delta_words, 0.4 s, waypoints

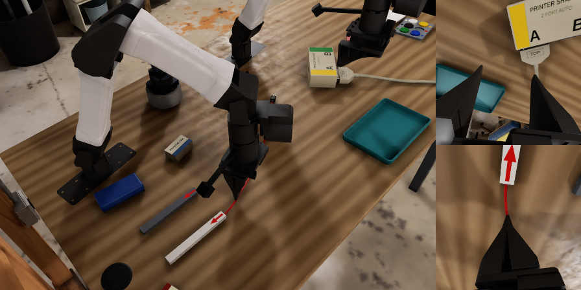R 1 643 458, 2 100 -1, -89 2 46, 0. L 300 538 816, 0 100 1, 55 -1 83, 73. Camera 661, -4 72 69, 100 6 0

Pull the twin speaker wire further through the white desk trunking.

R left 22 down 1 near 20 cw 1 open 22 L left 1 tipaway 0
